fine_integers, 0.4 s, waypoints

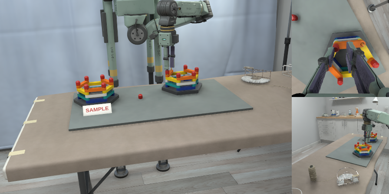R 564 82 129, 0 0 -100, -81 59 0, 27. Base. Camera 1828 -242 470, -92 16 -36, 18 98 -4
56365,8247,12948,-14226,27986,-36,2664,0,0,0

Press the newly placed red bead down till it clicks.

55726,8690,11566,-14239,27989,-40,2664,-21,-12,-1
